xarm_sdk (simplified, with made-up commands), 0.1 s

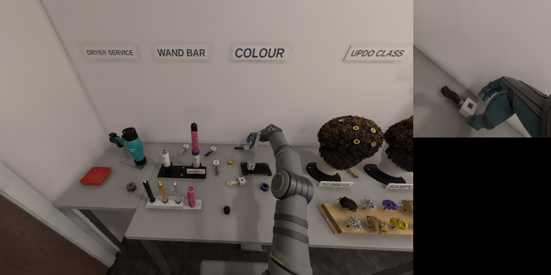R 715 -83 48, 10 21 -97, 99 2 10, 42, tips 13 12 105, 18 67 105, 4 67 106. Base. Camera 28 161 577, 82 3 -58, 3 -100 0
arm.set_servo_cartesian([714.5, -82.6, 48.0, 174.0, -12.1, 92.4])
arm.set_gripper_position(447)
arm.move_thumb(12.9, 12.1, 104.7)
arm.move_index(18.0, 67.0, 105.4)
arm.move_middle(3.9, 67.3, 105.5)
base.move(0.0, 0.0, 0.0)

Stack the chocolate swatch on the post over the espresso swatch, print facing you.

arm.set_servo_cartesian([714.4, -82.6, 46.6, 174.0, -12.1, 92.4])
arm.set_gripper_position(450)
arm.move_thumb(13.0, 11.8, 104.7)
arm.move_index(18.0, 67.2, 105.4)
arm.move_middle(3.9, 67.4, 105.5)
